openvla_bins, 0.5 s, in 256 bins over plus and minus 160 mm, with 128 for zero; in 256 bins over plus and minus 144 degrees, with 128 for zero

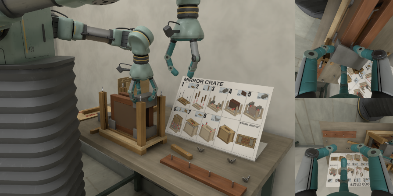R 114 -79 676, 1 96 26, -30 -25 92, 41, tips 0 -28 146, 25 14 146, -25 14 147. L -24 -2 930, 0 90 43, -29 -41 87, 53, tips 0 35 146, 29 -17 146, -30 -17 146. Base. Camera 1261, -1 -97 -26

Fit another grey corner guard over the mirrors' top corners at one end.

128 128 128 128 128 128 73 128 128 128 128 128 128 128 128 128 128 138 131 128 128 128 68 128 128 128 128 128 128 128 128 128 128 128 128
